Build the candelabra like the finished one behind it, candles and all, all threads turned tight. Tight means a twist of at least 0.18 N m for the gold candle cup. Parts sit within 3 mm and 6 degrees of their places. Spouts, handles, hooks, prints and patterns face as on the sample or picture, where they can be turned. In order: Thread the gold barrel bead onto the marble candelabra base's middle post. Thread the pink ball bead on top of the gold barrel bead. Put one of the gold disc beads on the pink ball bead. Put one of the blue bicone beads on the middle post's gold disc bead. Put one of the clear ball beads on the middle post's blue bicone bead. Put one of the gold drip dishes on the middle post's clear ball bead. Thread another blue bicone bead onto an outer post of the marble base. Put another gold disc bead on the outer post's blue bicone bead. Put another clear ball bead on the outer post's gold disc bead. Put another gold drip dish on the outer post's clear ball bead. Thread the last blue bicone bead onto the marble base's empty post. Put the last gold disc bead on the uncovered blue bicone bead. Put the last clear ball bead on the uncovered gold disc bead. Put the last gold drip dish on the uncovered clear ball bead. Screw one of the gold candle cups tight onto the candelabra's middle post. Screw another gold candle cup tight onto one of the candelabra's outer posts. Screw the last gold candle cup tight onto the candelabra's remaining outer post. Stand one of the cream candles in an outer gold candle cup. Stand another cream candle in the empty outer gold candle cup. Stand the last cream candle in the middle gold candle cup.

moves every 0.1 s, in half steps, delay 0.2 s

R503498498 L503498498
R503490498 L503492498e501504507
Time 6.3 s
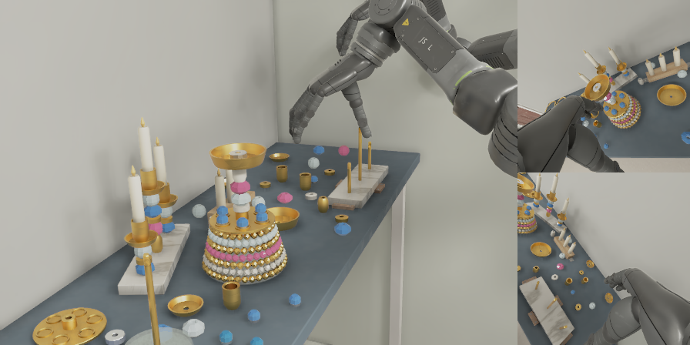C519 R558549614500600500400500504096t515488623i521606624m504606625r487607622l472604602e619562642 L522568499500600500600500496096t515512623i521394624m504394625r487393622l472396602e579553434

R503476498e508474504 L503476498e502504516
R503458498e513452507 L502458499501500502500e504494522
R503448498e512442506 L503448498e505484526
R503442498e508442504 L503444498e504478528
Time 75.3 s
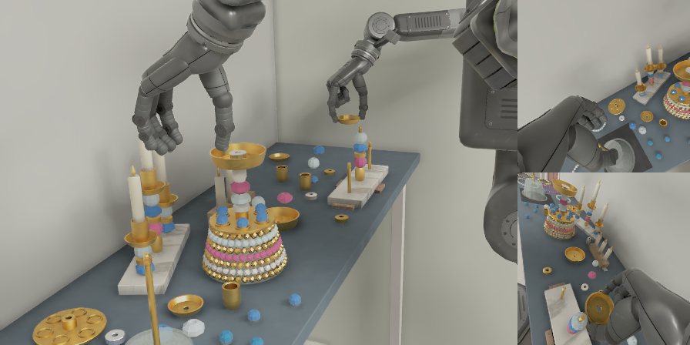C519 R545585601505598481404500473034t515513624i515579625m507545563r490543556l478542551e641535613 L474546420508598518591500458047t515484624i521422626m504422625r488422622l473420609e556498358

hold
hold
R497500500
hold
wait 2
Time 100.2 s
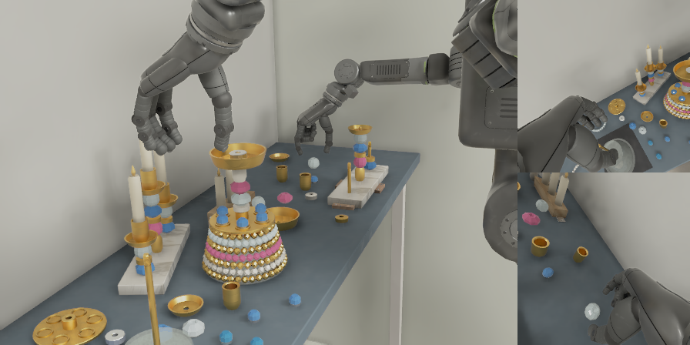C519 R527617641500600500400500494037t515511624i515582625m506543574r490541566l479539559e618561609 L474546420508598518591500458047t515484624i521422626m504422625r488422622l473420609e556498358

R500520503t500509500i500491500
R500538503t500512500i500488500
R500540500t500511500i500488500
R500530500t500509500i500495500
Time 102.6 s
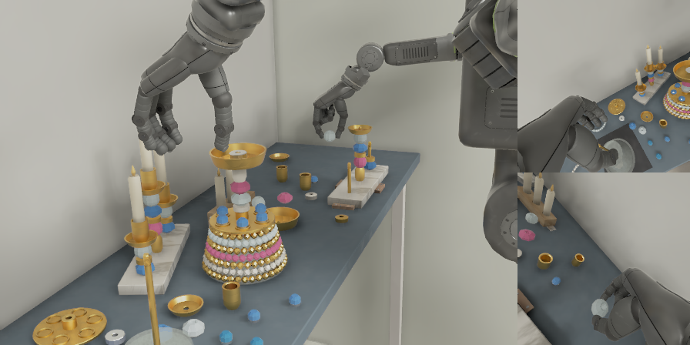C519 R539602633500600501402500519015t515526624i515566625m507544563r490542557l478541551e636547612 L474546420508598518591500458047t515484624i521422626m504422625r488422622l473420609e556498358

R573486456497528500500
R561506465496524501500
R546518474497516500500
R524516489
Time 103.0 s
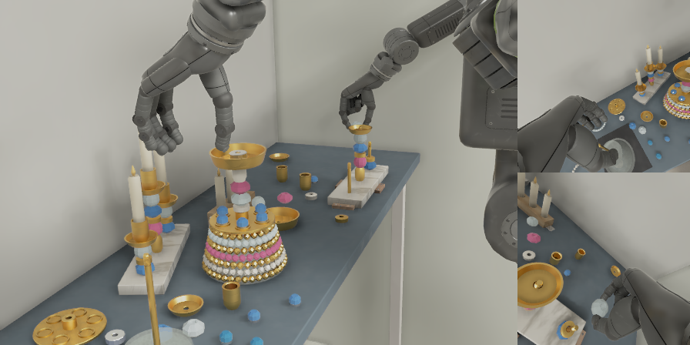C519 R555597623500600501407500537015t516526624i515566625m507545563r490543556l478541551e645512612 L474546420508598518591500458047t515484624i521422626m504422625r488422622l473420609e556498358

hold
hold
hold
R501504489500502500500
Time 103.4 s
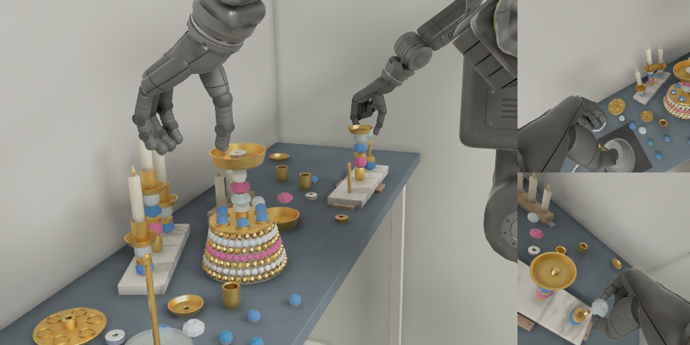C519 R560599621500600500409500541015t516526624i515566625m507545563r490543556l478541551e647507610 L474546420508598518591500458047t515484624i521422626m504422625r488422622l473420609e556498358

R505508481
R503510485
R499510496
R497510500
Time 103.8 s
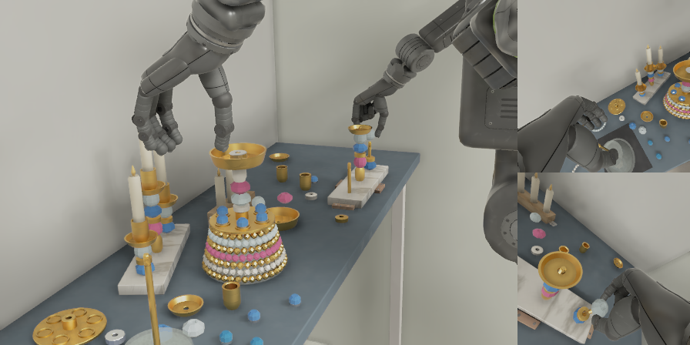C519 R561601618500600500409500542015t516526624i515566625m507545563r490543556l478541551e647508610 L474546420508598518591500458047t515484624i521422626m504422625r488422622l473420609e556498358

R498510501
R498506501
hold
hold
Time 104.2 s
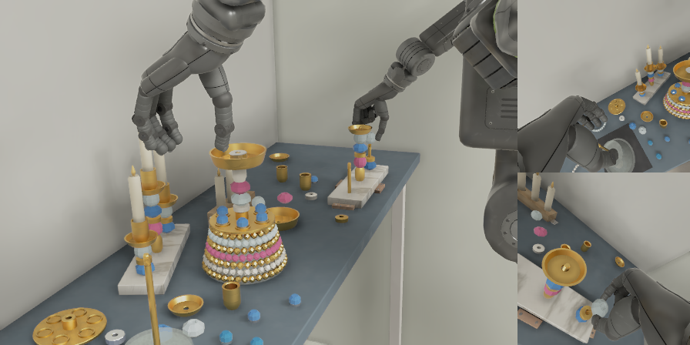C519 R561603618500600500409500542015t516526624i515566625m507545563r490543556l478541551e647509610 L474546420508598518591500458047t515484624i521422626m504422625r488422622l473420609e556498358

R498518501
R498536501
R498544501
R498538501
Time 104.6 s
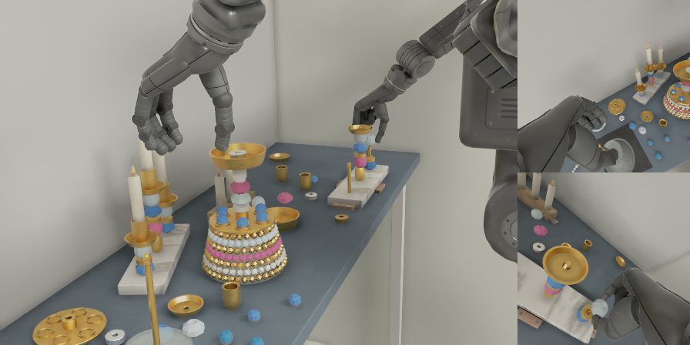C519 R561605618500600500409500542015t516526624i515566625m507545563r490543556l478541551e647511610 L474546420508598518591500458047t515484624i521422626m504422625r488422622l473420609e556498358

R498526501
hold
R497500500t500514497
hold
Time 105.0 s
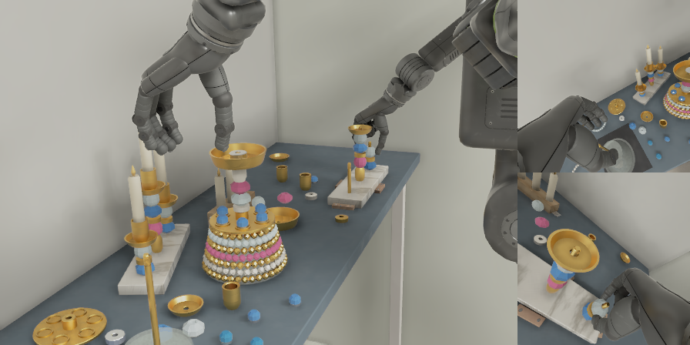C519 R561612618500600500409500542015t516526624i515566625m507545563r490543556l478541551e646517612 L474546420508598518591500458047t515484624i521422626m504422625r488422622l473420609e556498358

Rt500510498i502490498
Rt501503499i501497499
R498500501500502500500t501499500i500501500
Rt501499500
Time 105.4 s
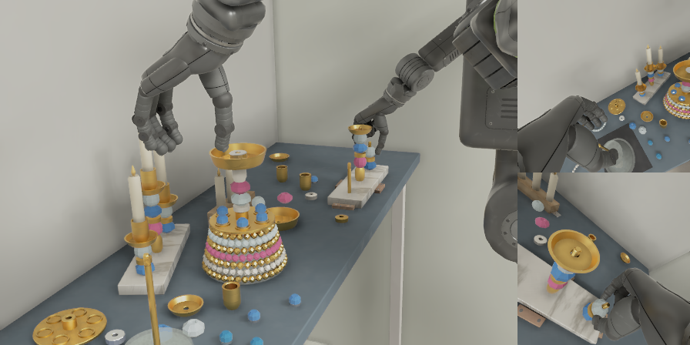C519 R561612618500600500409500542015t515526624i515566625m507545563r490543556l478541551e646518612 L474546420508598518591500458047t515484624i521422626m504422625r488422622l473420609e556498358

R498496501t501498500i500501500
R500478500t500498500i500502500
R500458500500498500500t500494500i500506500m500499502r500499501l500499501
R493450508500500500500t500490500i500511500m500499505r500499504l500499504
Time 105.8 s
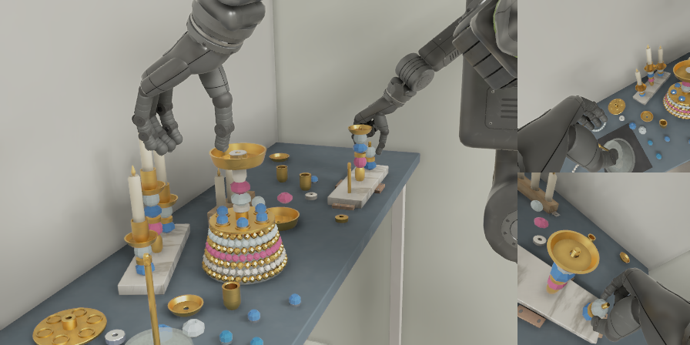C519 R561611618500600500410500543018t516523624i515568625m507545563r490543556l478541551e646517612 L474546420508598518591500458047t515484624i521422626m504422625r488422622l473420609e556498358

R483454521500502500500t500485500i500515500m500498507l500499503
R459464545500508500500t499483500i500517500m500499507r500499507l501499506
R436478567500514500500t499482500i500518500m500500506
R421502574499516498500r500499505l501499504
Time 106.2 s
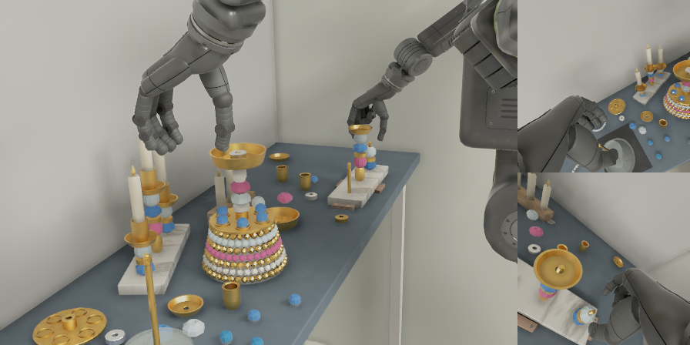C519 R559602621500600500410500544037t516511624i515582625m507543569r490542560l478540555e647511611 L474546420508598518591500458047t515484624i521422626m504422625r488422622l473420609e556498358

R418522574500516500500r500500502
R415530571500516500500r500500501
R415532571500518500500
R413532567503520500500
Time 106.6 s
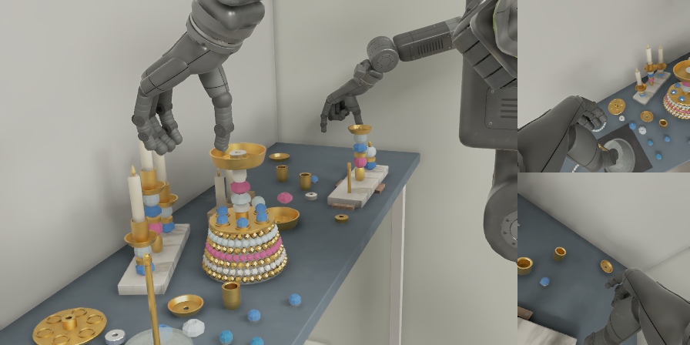C519 R543603636500600499416500554060t515496624i515597625m507544574r490540566l479539559e641534613 L474546421508598518591500458047t515484624i521422626m504422625r488422622l473420609e556498358

R413532567503524500500
R412532566503528500500
R411536564503528500500
R414540559504526499500
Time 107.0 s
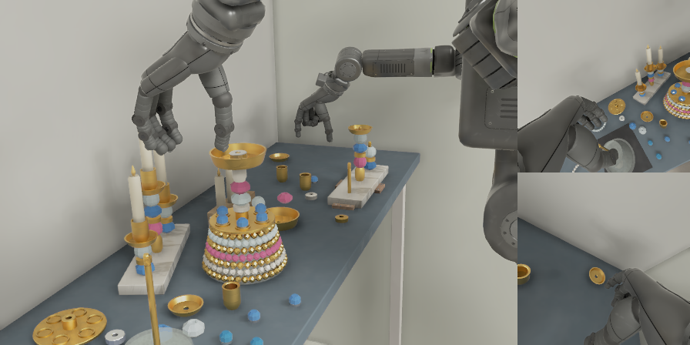C519 R526609650500600498425501566060t515496624i515597625m507544574r490541566l479539559e622557611 L474546420508598518591500458047t515484624i521422626m504422625r488422622l473420609e556498358

R421538551504524499500
R438532538504520499500
R455526527503514500500
R477514516
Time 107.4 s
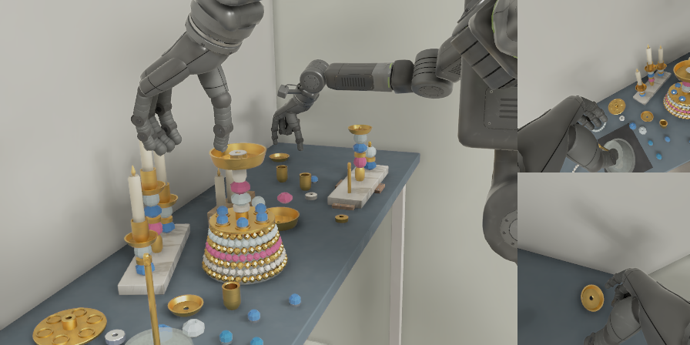C519 R509618660500600498437502578060t515496624i515597625m507544574r490541566l479539559e596564606 L473546421508598518591500458047t515484624i521422626m504422625r488422622l473420609e556498358

R493502508
hold
R501498502503500500500
hold
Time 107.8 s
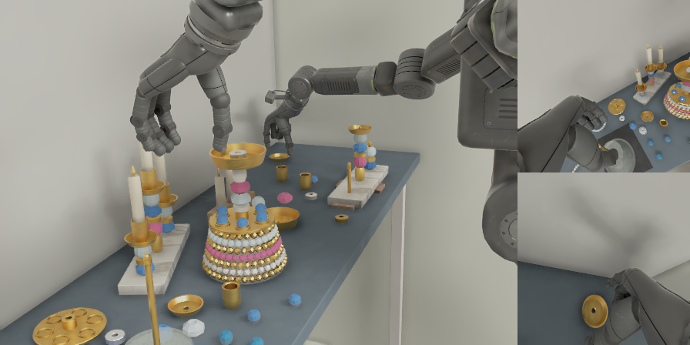C519 R504621663500600499441501580060t515496624i515597625m507544574r490541566l479539559e585563603 L473546420508598518591500458047t515484624i521422626m504422625r488422622l473420609e556498358

hold
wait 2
R504498502
hold
hold
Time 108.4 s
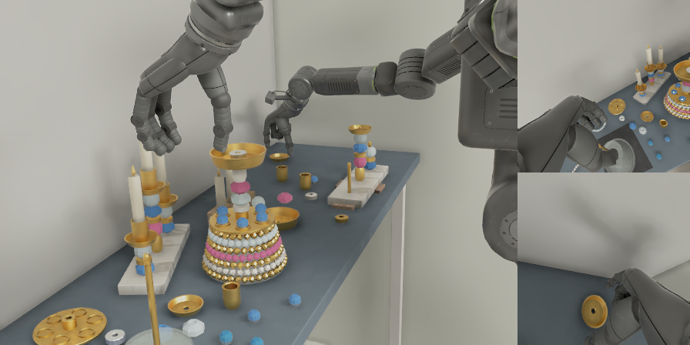C519 R504621663500600500441500580060t515496624i515597625m507544574r490541566l479539559e585563603 L473546420508598518591500458047t515484624i521422626m504422625r488422622l473420609e556498358

hold
R500512500t500506500i500494500
R502524499t500511500i500488500
R502526499t500511500i500488500
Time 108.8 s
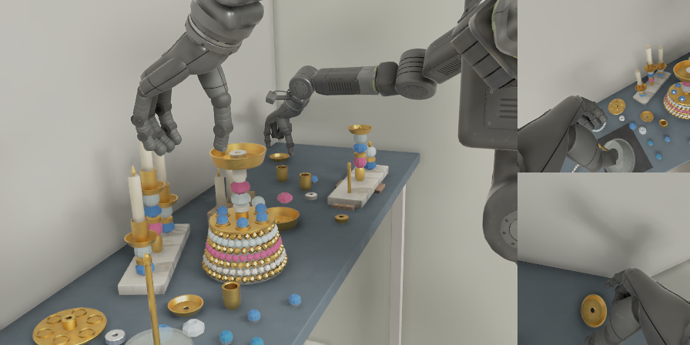C519 R505621663500600500441500580060t515496624i515597625m507544574r490541566l479539559e586563603 L473546420508598518591500458047t515484624i521422626m504422625r488422622l473420609e556498358

R500518500t500511500i500488500
R500510500t500510500i500495500
Rt500503500i500496500
R501500502500498500500t500499500
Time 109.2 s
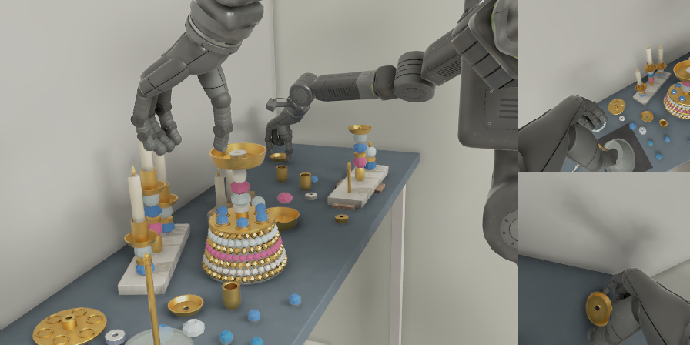C519 R505626663500600500441500580038t515510625i515581625m507544574r490541566l479539559e585564602 L473546420508598518591500458047t515484624i521422626m504422625r488422622l473420609e556498358

Rt501503500i501492500r500500499l500500499
R500498500500498500500t501511499i501488499m500500497r500500497l500500497
Rt501515498i501486498l501500497
R501498502501498502500i501488498m500500497r500500497
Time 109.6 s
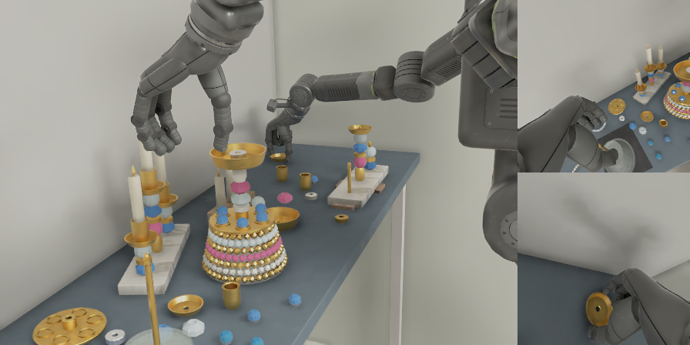C519 R505626663500600500440500580036t515510625i515579626m507544574r490541565l479539559e584564601 L473546420508598518591500458047t515484624i521422626m504422625r488422622l473420609e556498358

R501500502t500516498i501485498m500500497r500500497l501501497
R501500502500498500500m500500497
Rt500513499i501486498m500500497r500500497l500500498
R500498500t500512499i501488498m500500497r500501497l500500498
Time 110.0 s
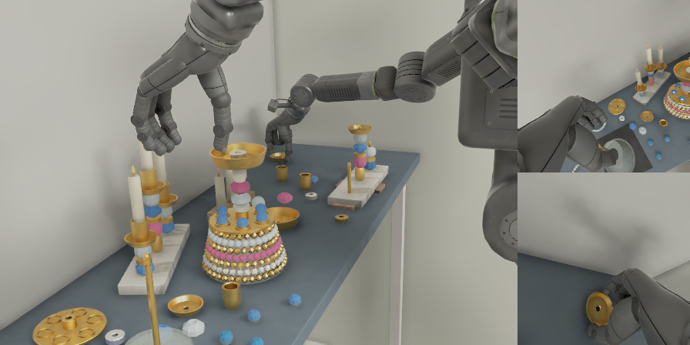C519 R505626663500600500439500579034t515512624i515578625m507544569r490540561l479539555e585564602 L473546420508598518591500458047t515484624i521422626m504422625r488422622l473420609e556498358

Rt500511500i501489499m500500497
Rt501510499i501491499m500500497r500501498l500501498
Rt501510499r500501498
R504490499t501512499i501490499m500501498l500501499
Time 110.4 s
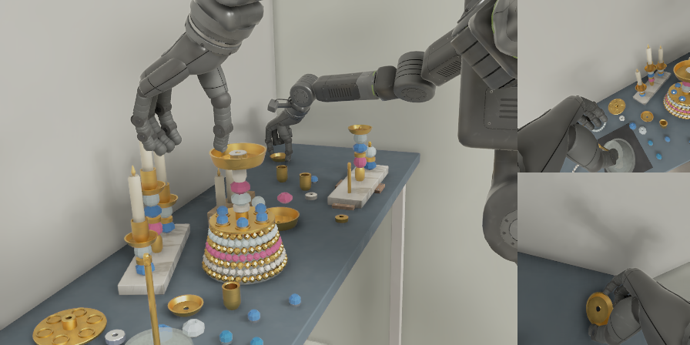C519 R505626663500600500438500579034t515511625i515578625m507544565r490541558l479540553e585564601 L473546420508598518591500458047t515484624i521422626m504422625r488422622l473420609e556498358

R512476499i501489499r499501499l500501499
R528462494500496500500r499501499
R552452482500492500500e587494531
R570448469498490501500e613488534
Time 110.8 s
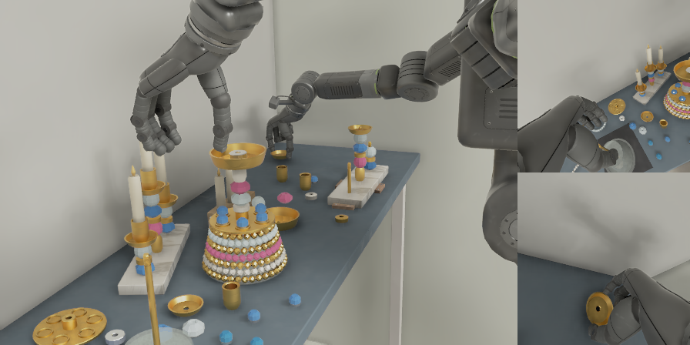C519 R506623663500600500438500579035t515512624i515578625m507545563r490542556l478541551e587564602 L473546420508598518591500458047t515484624i521422626m504422625r488422622l473420609e556498358

R581450455498486501500
R584454445497480500500t500510499
R583458444499476498500
R582462442499478498500
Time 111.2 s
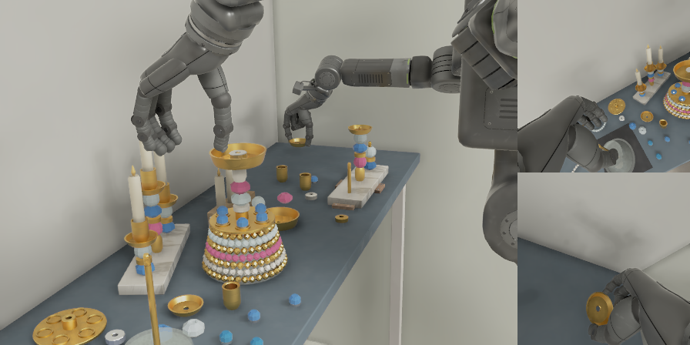C519 R521613655499600501432499573035t515512624i515578625m507545563r490543556l478541551e608562609 L473546421508598518591500458047t515484624i521422626m504422625r488422622l473420609e556498358

R584462442497480500500i501490499
R583464441497482500500i501491499
R579464439499484498500t501510499
R573468434499484498500
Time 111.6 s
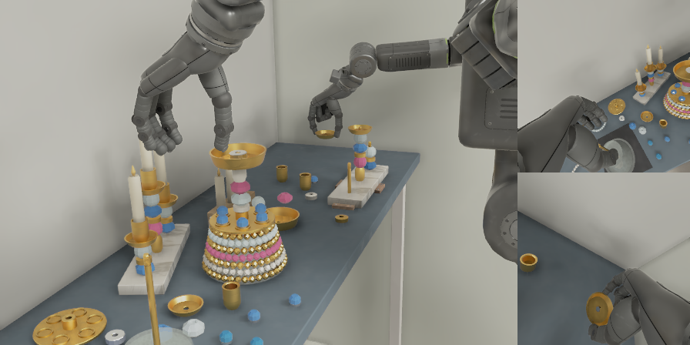C519 R538605644500600501422499562035t515512624i515578625m507545563r490543556l478541551e631550612 L473546420508598518591500458047t515484624i521422626m504422625r488422622l473420609e556498358

R566476431498486501500
R556492439497488500500e515370491
R544506456497492500500
R527510476497496500500
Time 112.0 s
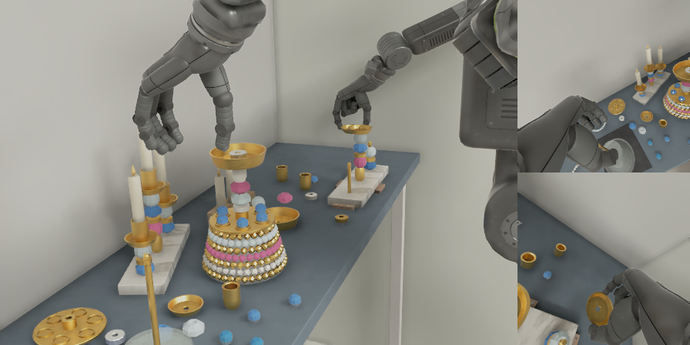C519 R553599630500600501416499554035t515512624i515578625m507545563r490543556l478541551e644521613 L474546420508598518591500458047t515484624i521422626m504422625r488422622l473420609e556498358

R513508490
hold
hold
hold
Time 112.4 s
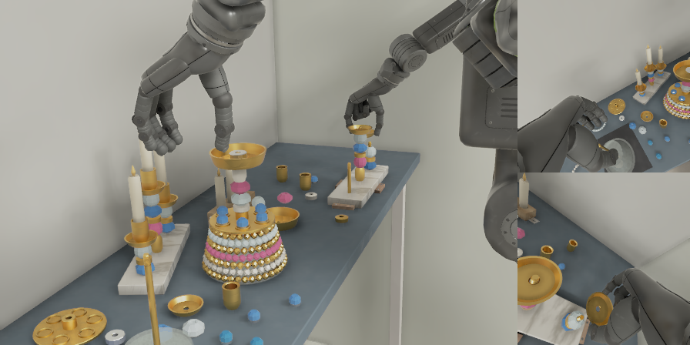C519 R558601625500600500414500551035t515512624i515578625m507545563r490543556l478541551e645510611 L474546420508598518591500458047t515484624i521422626m504422625r488422622l473420609e556498358

hold
hold
R495500504
hold
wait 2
